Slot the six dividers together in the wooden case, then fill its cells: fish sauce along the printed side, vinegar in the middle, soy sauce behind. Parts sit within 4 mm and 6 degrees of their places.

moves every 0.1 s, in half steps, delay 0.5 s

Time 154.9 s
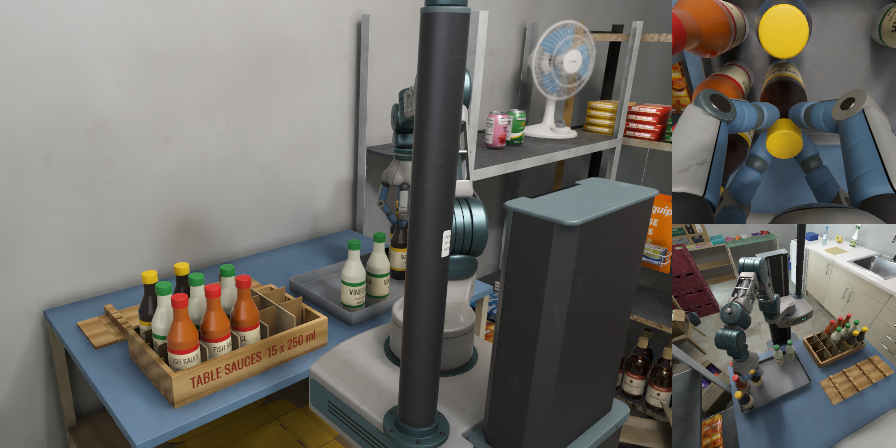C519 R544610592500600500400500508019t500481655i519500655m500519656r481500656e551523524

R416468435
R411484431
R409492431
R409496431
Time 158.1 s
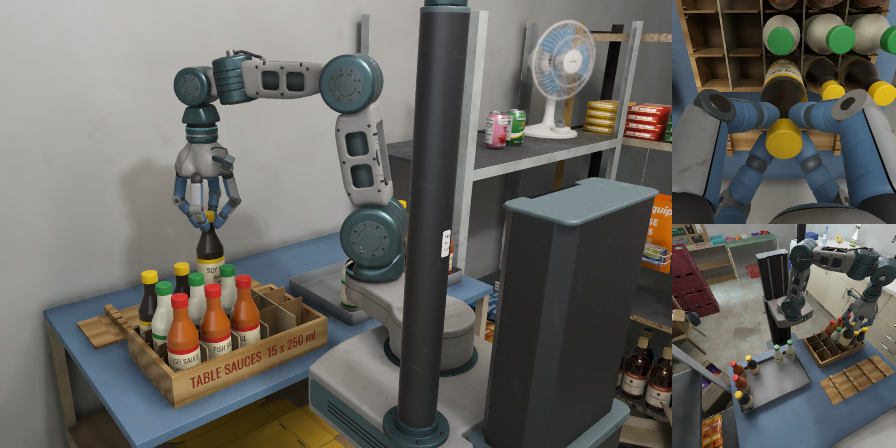C519 R438586510500600500400500508019t500481655i519500655m500519655r482500656e508517493

R502564501i462499471r539499469
R500564500i462499471r539499469
R500550500i462499471r539499469
R502532501t500518490i470499480m500469479r531499479
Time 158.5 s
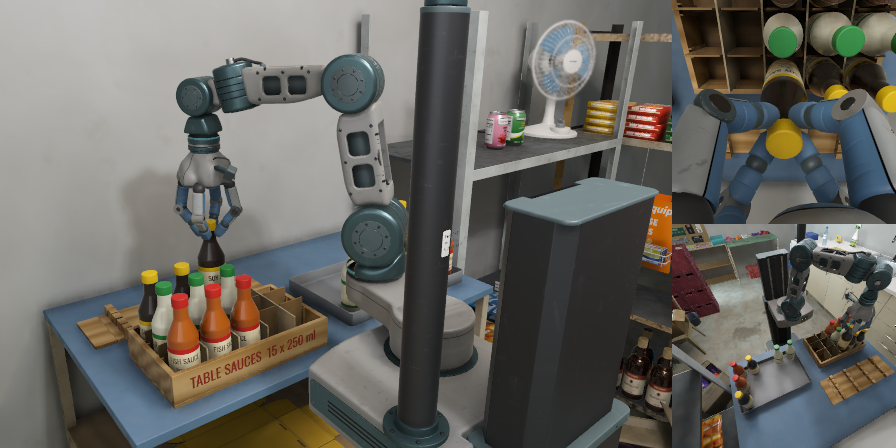C519 R438591511499600501400499508019t500481655i519500655m500519655r482500656e508517493

R502516501t500506497i489500494m500489494r512500494
R500506500t500499500i501500500m500501500r499500500
Rt500497500i503500500m500503500r497500500
Rt500495500i505500500m500505500r495500500
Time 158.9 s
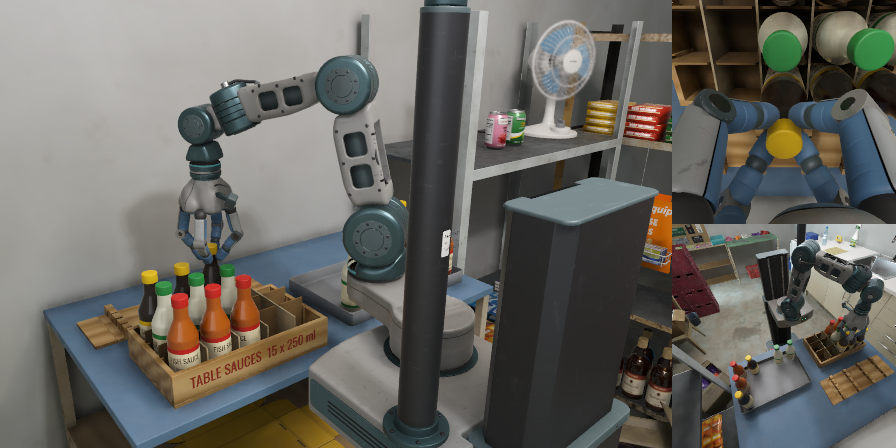C519 R438605510500600501400499508019t500481655i519500655m500519655r482500656e505518494

Rt500493501i507500501m500507501r492500501
Rt500492502i507500501m500507501r492500501
R501498498i505500502m500505501r495500501
R502486501t500498501
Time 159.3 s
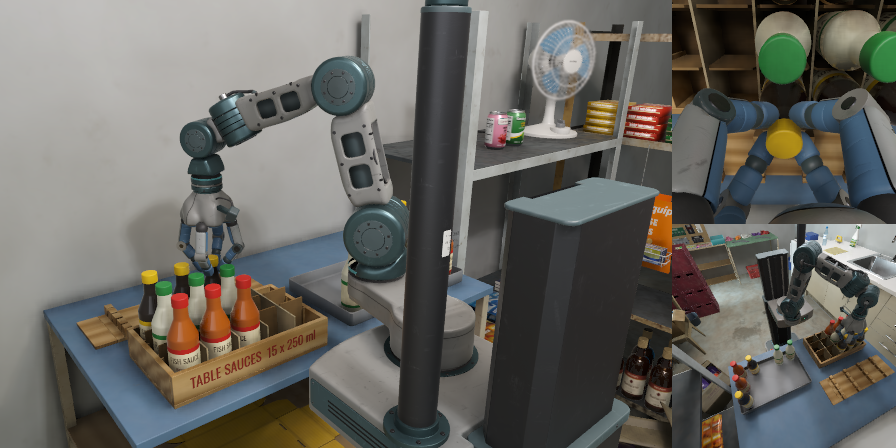C519 R438610511499600501400499508021t500480655i520500655m500520656r480500656e504519494

R502470501
R500444500
R504426501
R517428507
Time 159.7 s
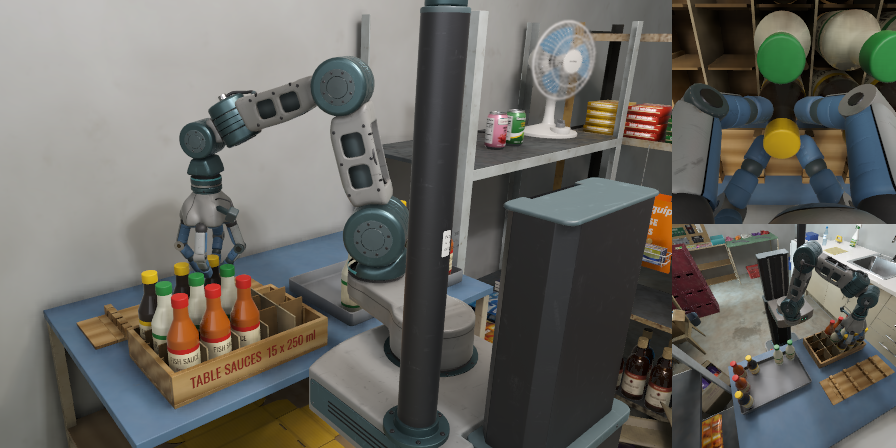C519 R438610511499600501400499508035t500473656i527500656m500527657r473500657e504519494

R536444514
R562468524
R584488534e574496509
R598498538
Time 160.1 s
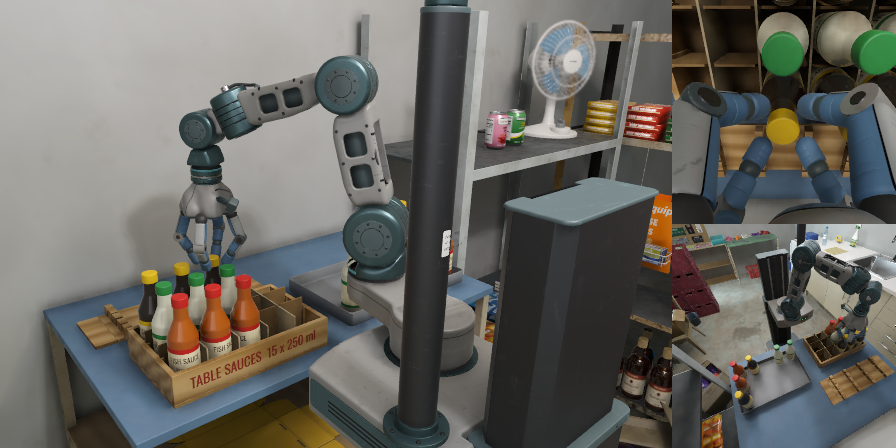C519 R438604510499600501400499508040t500470657i529500658m500529657r471500657e506518494

R601500541
R599500539499500498500
R599500539
R601500541
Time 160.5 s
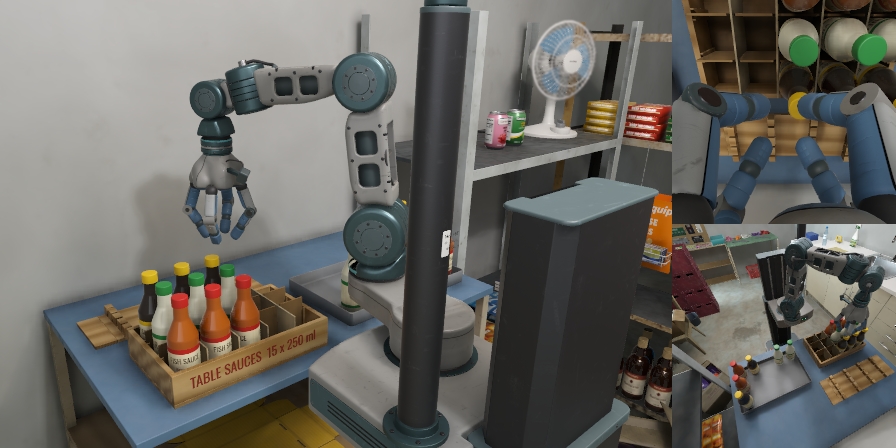C519 R446592513499600501400499508040t500471657i529500658m500529657r471500657e515517493

R601500539
R601500539
R601500539499500498500
R599500539
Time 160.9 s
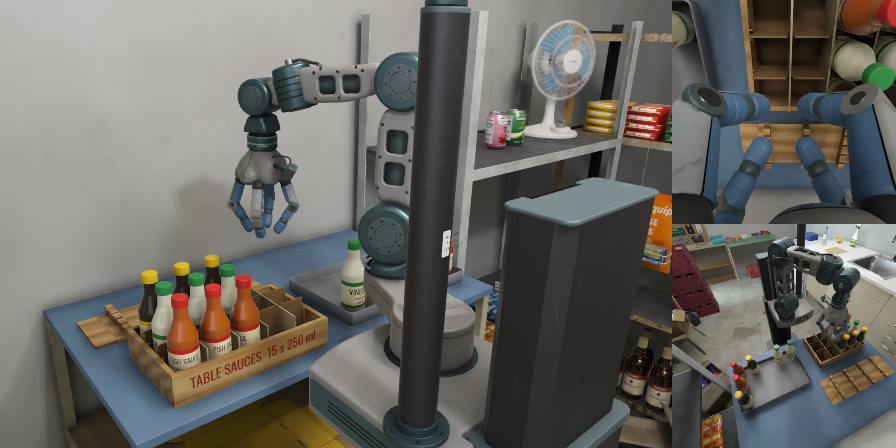C519 R467591522499600501400499508040t500471657i529500658m500529657r471500657e533516493

R592502536
R573514529
R552528522
R528532511
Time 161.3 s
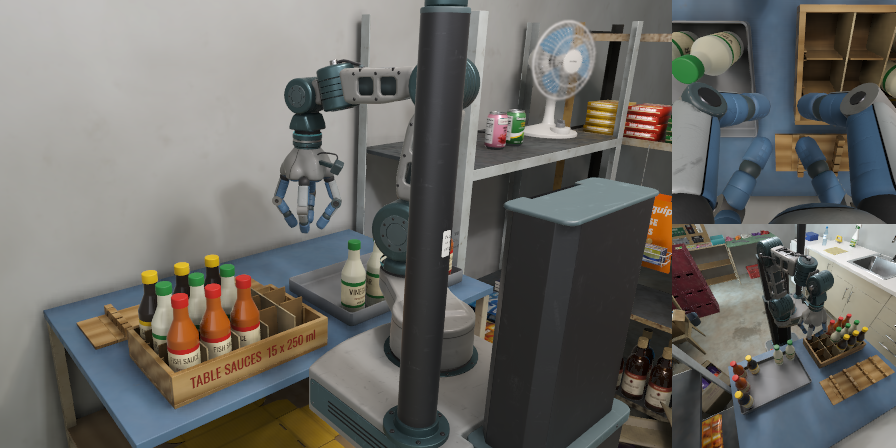C519 R489591530499600501400499508040t500471657i529500658m500529657r471500657e548518489

R511530505
R502518501
hold
hold
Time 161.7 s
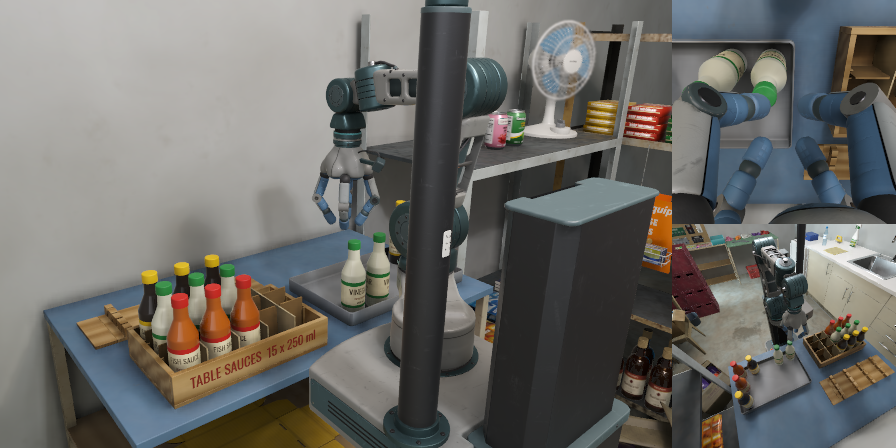C519 R506592537499600500400499508040t500471657i529500658m500529657r471500657e556518485

hold
R500516500
R500534500
R500548500
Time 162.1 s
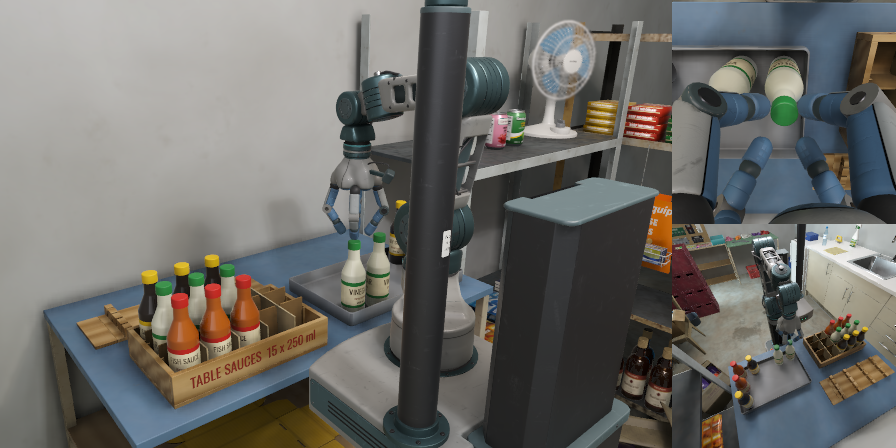C519 R512599539500600500400500508040t500471657i529500658m500529657r471500657e556518485

R500552500t500505500i494500499m500495500r505500500
R500538500t500511500i488500499m500489500r511500500
R500518500t500504500i497500500m500497500r503500500
Rt500508497i487500495m500488495r513500495
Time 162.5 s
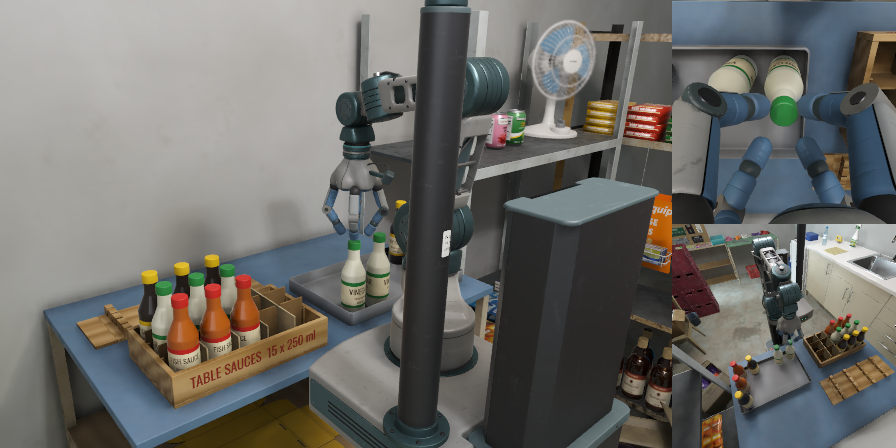C519 R512600539500600500400500508040t500471657i529500658m500529657r471500657e556518485

Rt500518490i472500484m500473484r527500484
R500500500t500528482i458500470m500459471r541500470
Rt500528482i459500469m500459470r541500469
hold
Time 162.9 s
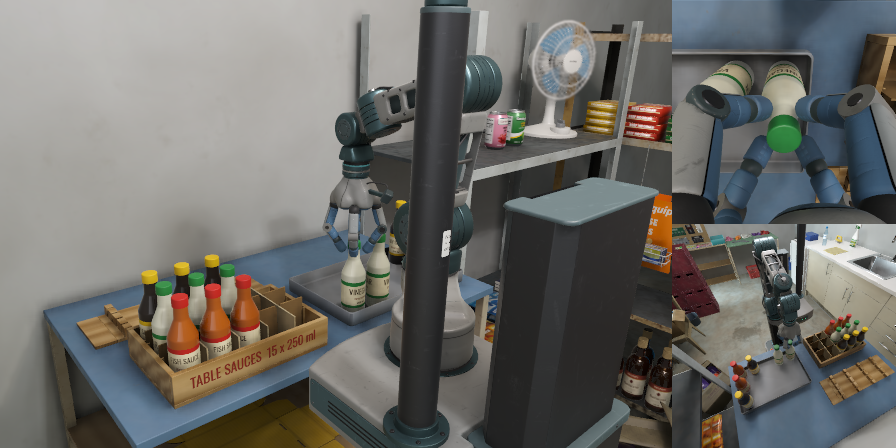C519 R512610539500600500400500508031t500475657i525500657m500525657r475500657e554517488

R500494500
R500482500t500526484
R498466499
R495440497
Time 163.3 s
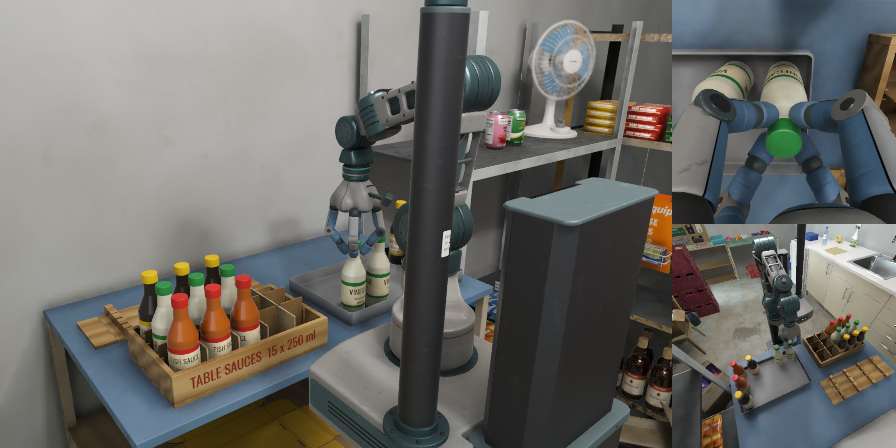C519 R512611539500600500400500508020t500481655i519500656m500519655r481500656e554517488

R487414493
R466412479
R441424464
R420446452
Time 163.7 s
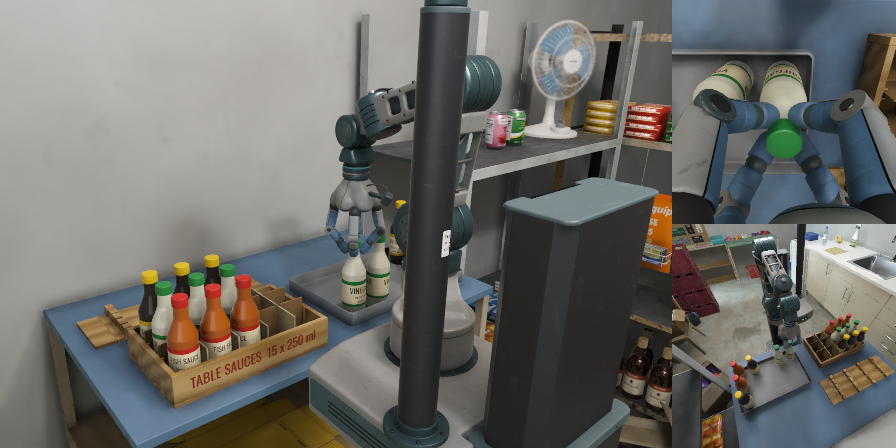C519 R512609539500600500400500508019t500481655i519500656m500519655r481500655e554517488

R409466445
R406484442e465496524
R404492442
R404496442
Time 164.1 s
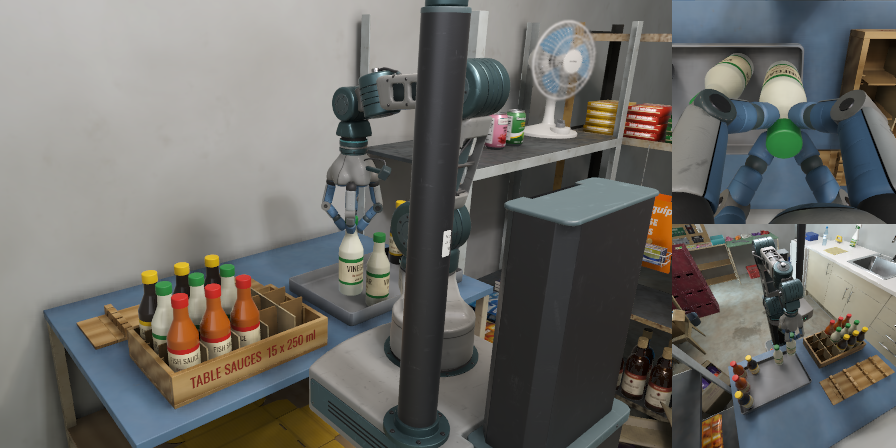C519 R508594537500600500400500508019t500481655i519500656m500519655r481500655e556518484

R404498442
R409498445
R420498450
R441498464
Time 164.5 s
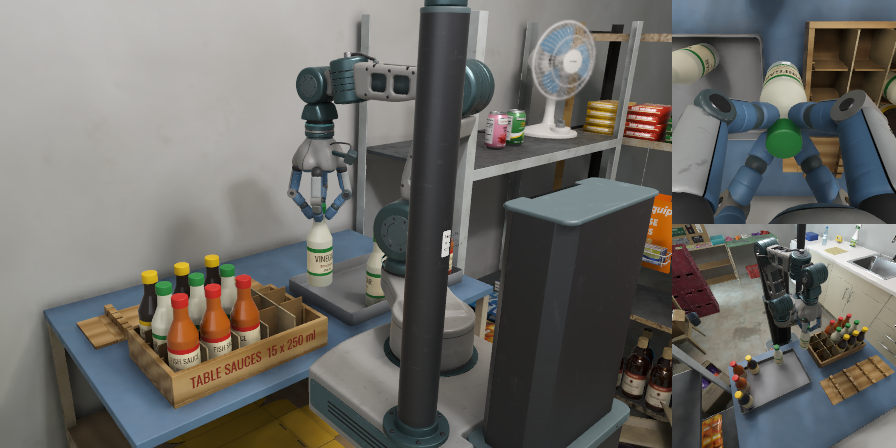C519 R490586526500600500400500508019t500481655i519500656m500519655r481500655e551518487

R462498478
R484496492
R497498497499500502500
R500498500
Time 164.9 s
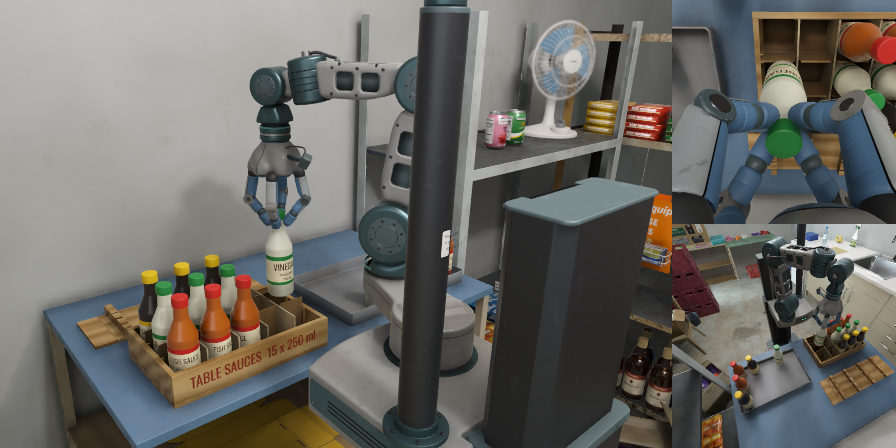C519 R470586514501600500400501508019t500481655i519500656m500519655r481500655e538517491

hold
hold
R502506501
R502514501499500502500
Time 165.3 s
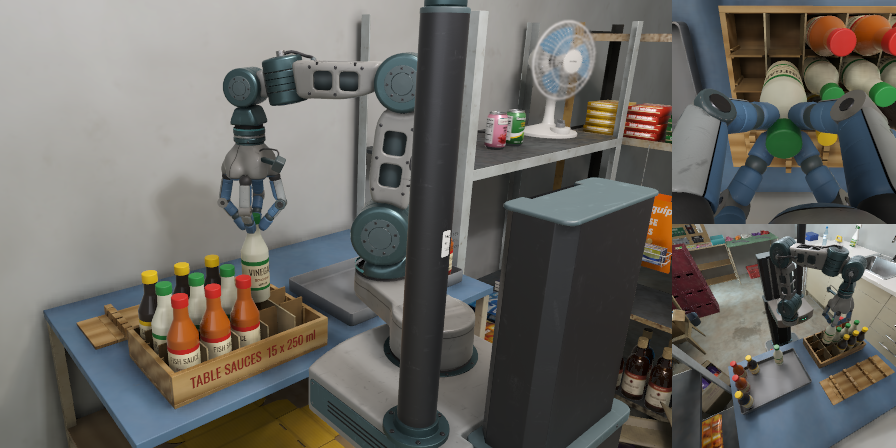C519 R460586508500600500400500508019t500481655i519500656m500519655r481500655e530517491

R502520501
R499526502
R500542500
R500556500
